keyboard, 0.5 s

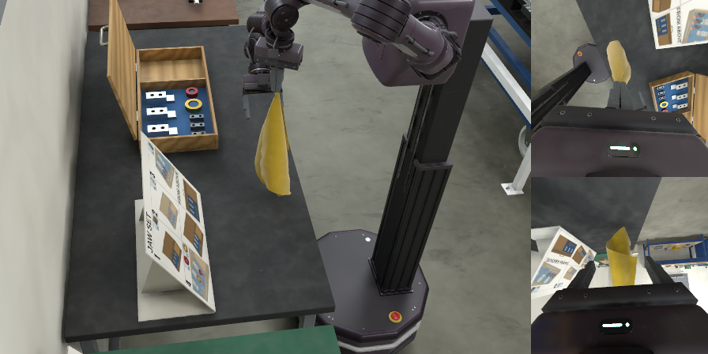R 50 1171 1482, 13 57 -81, 99 0 16, 90. L 70 927 1288, 0 100 0, -96 0 28, 0. Base. Camera 1348, 3 70 72, 100 -5 0

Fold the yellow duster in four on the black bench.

L> x1
